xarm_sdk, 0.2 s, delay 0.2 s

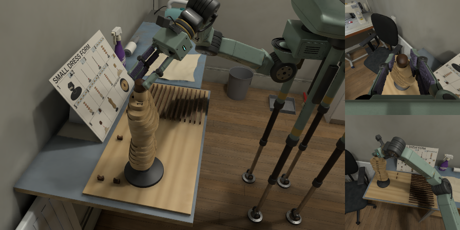R 749 497 388, 56 62 -55, 74 -68 0, 38. Base. Camera 643 1059 756, 3 -76 -65, -100 -8 4
arm.set_servo_cartesian([749.0, 497.4, 388.5, -179.6, -56.4, 47.2])
arm.set_gripper_position(267)
base.move(0.0, 0.0, 0.0)

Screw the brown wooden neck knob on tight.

arm.set_servo_cartesian([754.5, 495.3, 390.7, -179.2, -56.5, 82.6])
